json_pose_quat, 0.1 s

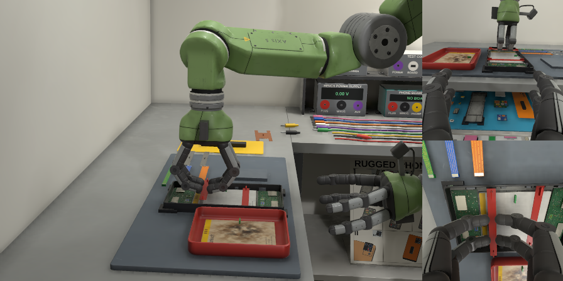R 517 -36 27, 0 3 -100, -100 0 0, 6, tips 18 -11 130, 18 11 131, -18 11 131, -18 -11 131. L 303 4 27, 99 1 -17, 1 -100 0, 126, tips 18 74 147, 18 -74 147, -18 -74 146, -18 74 147. Base. Camera 428 1026 379, 7 -97 -24, -100 -8 1
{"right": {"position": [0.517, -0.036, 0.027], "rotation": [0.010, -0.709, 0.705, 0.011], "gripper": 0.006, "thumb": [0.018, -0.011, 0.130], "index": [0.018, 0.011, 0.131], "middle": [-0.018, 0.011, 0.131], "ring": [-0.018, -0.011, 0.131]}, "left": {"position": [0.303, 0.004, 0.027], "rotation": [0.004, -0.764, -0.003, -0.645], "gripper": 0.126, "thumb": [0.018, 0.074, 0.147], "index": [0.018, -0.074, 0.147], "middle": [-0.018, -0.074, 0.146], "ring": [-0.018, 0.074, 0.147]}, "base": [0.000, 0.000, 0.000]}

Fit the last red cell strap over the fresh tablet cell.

{"right": {"position": [0.518, -0.036, 0.025], "rotation": [0.013, -0.706, 0.708, 0.008], "gripper": 0.000, "thumb": [0.018, -0.009, 0.129], "index": [0.018, 0.006, 0.128], "middle": [-0.018, 0.007, 0.128], "ring": [-0.018, -0.006, 0.128]}}
